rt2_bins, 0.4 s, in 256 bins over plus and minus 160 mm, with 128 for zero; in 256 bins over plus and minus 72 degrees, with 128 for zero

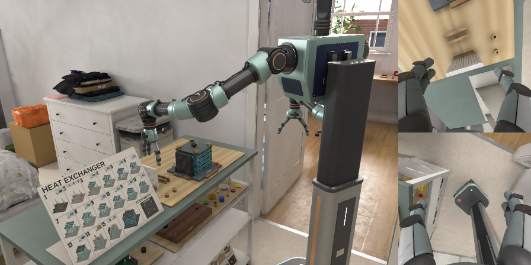R 384 -209 127, -1 0 -100, -64 -77 0, 126, tips 0 -80 143, 12 78 144, -12 79 144. L 394 645 163, 1 -1 -100, -100 -8 -1, 113, tips 0 66 145, 12 -64 146, -12 -65 147. Base. Camera -912 1055 759, 84 -42 -33, -46 -89 -3

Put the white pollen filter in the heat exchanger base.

0 128 128 128 128 128 128 0 128 128 128 128 128 128 128 128 128 126 139 116 128 130 153 25 128 128 128 128 128 128 128 128 128 128 128 128
